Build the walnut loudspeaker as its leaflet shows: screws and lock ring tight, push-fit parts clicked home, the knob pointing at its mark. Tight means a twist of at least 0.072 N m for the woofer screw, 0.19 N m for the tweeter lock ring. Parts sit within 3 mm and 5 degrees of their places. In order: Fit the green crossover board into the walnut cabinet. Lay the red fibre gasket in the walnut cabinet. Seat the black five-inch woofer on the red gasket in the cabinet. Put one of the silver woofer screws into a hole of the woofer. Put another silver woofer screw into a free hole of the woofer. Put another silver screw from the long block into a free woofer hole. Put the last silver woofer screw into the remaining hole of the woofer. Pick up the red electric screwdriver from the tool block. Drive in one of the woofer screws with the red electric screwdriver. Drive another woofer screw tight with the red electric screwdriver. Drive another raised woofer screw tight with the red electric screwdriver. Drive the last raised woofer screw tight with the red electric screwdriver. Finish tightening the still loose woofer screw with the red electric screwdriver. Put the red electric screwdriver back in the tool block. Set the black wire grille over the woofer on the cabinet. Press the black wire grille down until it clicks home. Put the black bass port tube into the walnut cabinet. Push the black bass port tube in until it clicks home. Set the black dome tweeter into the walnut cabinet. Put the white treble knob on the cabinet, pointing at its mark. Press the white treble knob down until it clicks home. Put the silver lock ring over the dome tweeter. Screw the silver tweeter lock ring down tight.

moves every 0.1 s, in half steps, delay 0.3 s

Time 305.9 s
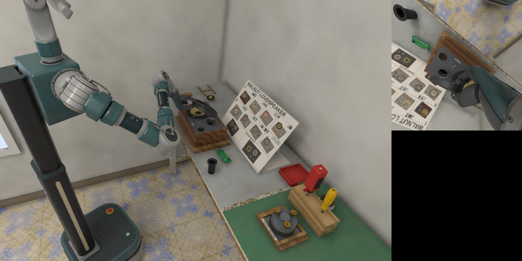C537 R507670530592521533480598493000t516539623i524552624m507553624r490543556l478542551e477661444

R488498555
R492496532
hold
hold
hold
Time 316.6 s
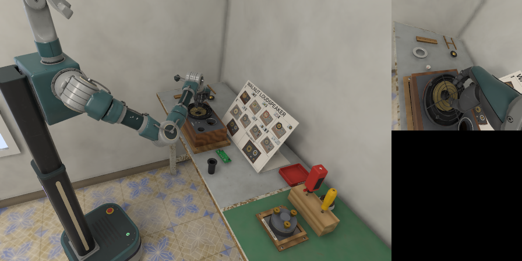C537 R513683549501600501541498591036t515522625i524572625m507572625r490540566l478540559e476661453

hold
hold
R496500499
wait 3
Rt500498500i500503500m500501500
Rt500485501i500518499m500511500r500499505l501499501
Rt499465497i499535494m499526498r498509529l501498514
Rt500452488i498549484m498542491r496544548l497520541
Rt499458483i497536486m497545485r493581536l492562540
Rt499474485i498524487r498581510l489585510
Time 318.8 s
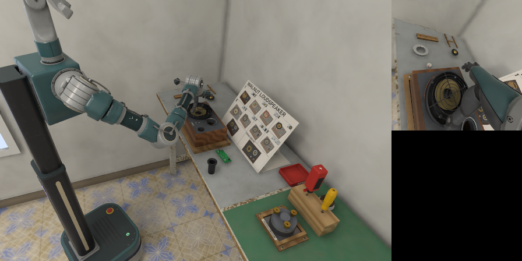C537 R513689549501600501541499591096t515464606i521630607m504630608r488630604l469625583e475663452

R497526499
R497520499
hold
hold
hold
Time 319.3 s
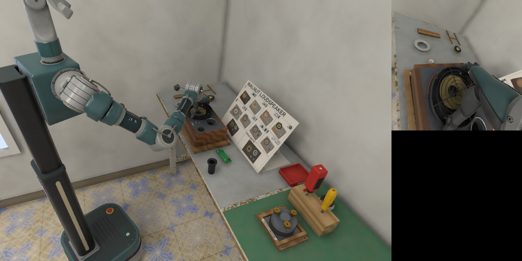C537 R513696548501600501541499591096t515463606i521630607m504630608r488630604l469625583e473665451

Rt500501501
R496502501
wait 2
Rt500501502
Rt500501501i500497503m500497503r500498503l501497503
Ri500494505m500495505r500495505l501496505
Ri500496503m500495504
Ri500500499m500494504r500494504
Rt500502502i500497502m500499500r500494504l502495505
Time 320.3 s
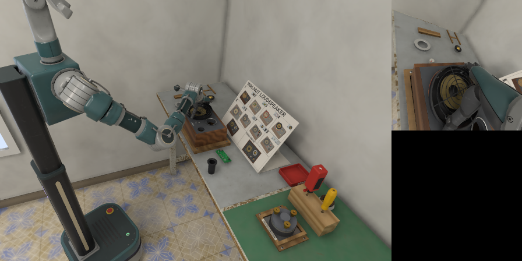C537 R513697548501600501541499591096t515463606i521629608m504629610r488630606l470624585e473665452

Rt500505504i500495503m500499500
Rr500499501
Rr500501500l500499501
Ri500497502
Rr500499500
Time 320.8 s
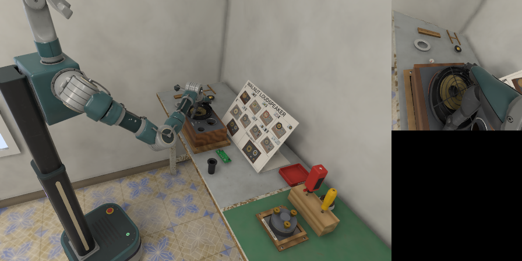C537 R513696549501600501541499591096t515464606i521626610m504626612r488624611l472617592e473665452

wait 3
Ri499497502r500501500
hold
hold
R496504501502504499500r500499501
R495504504502506499500
R491504505500508500500
R491504505500508500500
R490504508502510499500t503505504r500498501
R490504508502510499500
Rt505505504
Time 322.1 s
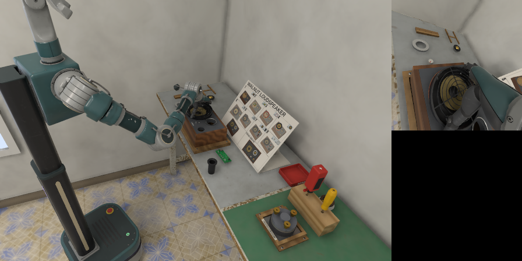C537 R513696549500600500544500590096t513464606i521626610m504626612r487624611l472617592e473666452

hold
hold
Rt503505504i500499501
hold
hold
hold
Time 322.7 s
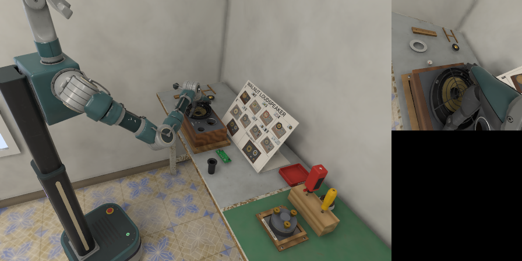C537 R512697550500600500548500588096t515464606i521626611m504626612r487623611l472617592e472666454

Rm500499500
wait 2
R494504502
R493504505502504499500
R492504507502506499500i499499500
R492504507503506497500m500499501
hold
Rt502504503
R494506502502502499500i500499501
hold
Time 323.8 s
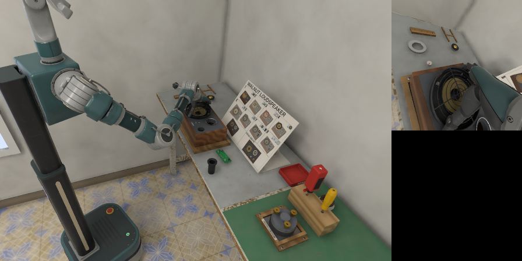C537 R511697551500600500550500586096t515464607i520626610m504626612r487623611l472617592e471666454

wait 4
Rr501498501
Rm499498500
Ri500499500
hold
hold
Rt502502502m500499501r500499500
Rt501500500i500500501m500500501r500500501
Rt500500499i500501499m500501499r500501499l500501499
Ri500502499m500502498r500502498l500502498
Rt501500500i500502498
R496502499
hold
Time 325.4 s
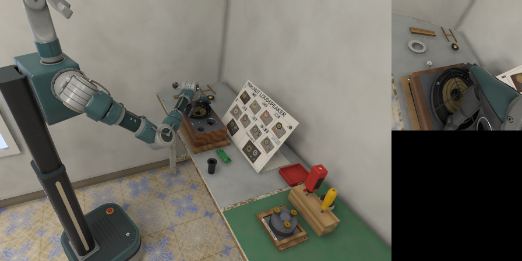C537 R511697551500600500551500586096t514463606i521627610m503626612r487624612l472617592e471667455

Rt502500502
hold
Rt503501502
Rt503501501
hold
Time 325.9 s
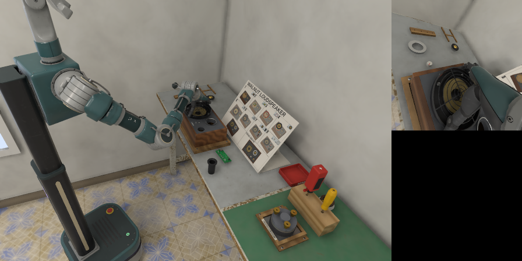C537 R511697551500600500551500586096t513463606i521628608m503628610r487625609l471619590e471667454

hold
R498498501
R496490501
R496484501
R497482499t501500500
R497480499t500500499i500501498m500502498r500502499l499502498
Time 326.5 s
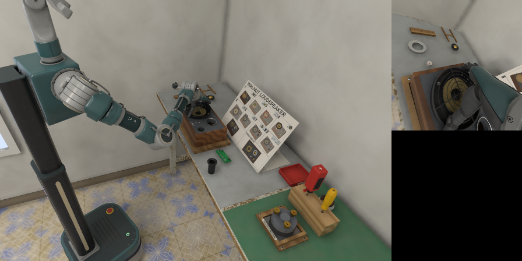C537 R511697551500600500551500586096t514464606i521628608m503628610r487625609l471619590e471667454

R497480499i500501499m501502498r501506495l498506493
R498476501m501502498
R498470501
R499456498
R502446495
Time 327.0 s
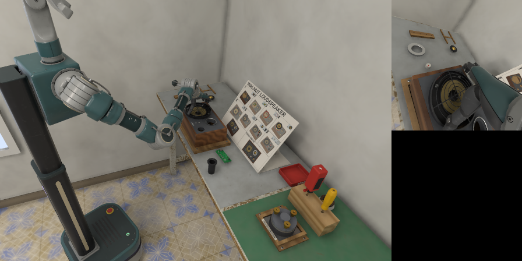C537 R511693551501600501551499586096t516464606i521629607m503629609r487627608l470621588e472666454

R511440490
R518438485
R519444483
R516454486
R508474493
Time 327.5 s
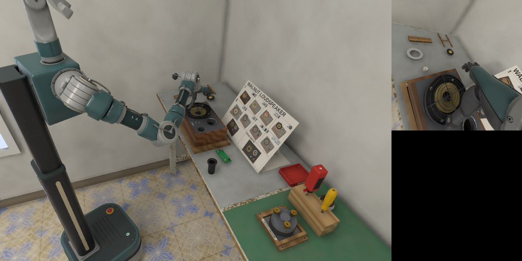C537 R512682550501600501551499586096t516464606i521630607m504630608r488631604l469625583e475662455

hold
hold
R496500499
hold
hold
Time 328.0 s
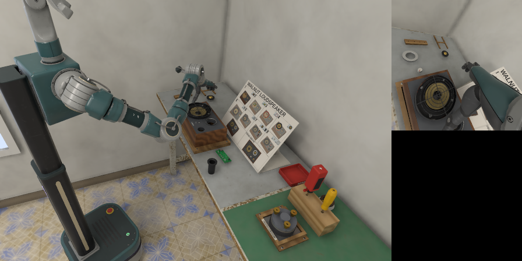C537 R516673547501600501551499586096t516464606i521630607m504630608r488631604l469625583e478658455

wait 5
R498498501
hold
hold
hold
Rt500501501i501499501
Rt500505505i501494506m500497503r500491505l500499502
Rt502512511i502488511m501490509r499454510l501482516
Rt501518514i502481514m502485513r501419488l506439519
Rt500519512i502482511m502481513r502423465l509419491
Rt501513507i501487507m501485509r502455456l508435458
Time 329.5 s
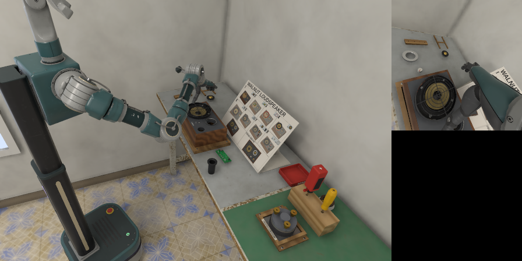C537 R516673547501600501551499586096t515466608i522627610m504628610r488626607l469624584e478658455

Rt500507503
Rt499503501r501498490l501496481
Rl500500495
R496502501t499510501i500494501m500494500r500500496l500500498
R494508502t499516501i500489501m500488500
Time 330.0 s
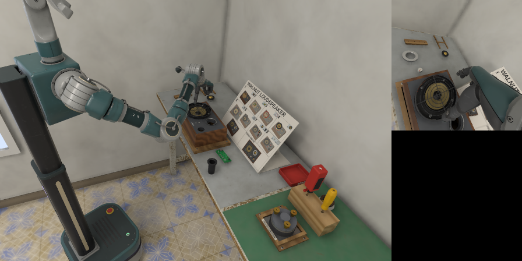C537 R516673547501600501551499586096t517487623i524607624m506607625r490540571l479539563e478658455

R491514503t499516501i500488501m500488500
R489516504t500513500i500488500m500487500
R489516506t500513500i500488500m501488500
R491516505t500514500i500489500m501488500
R491518503t500514500i500488500m500488500
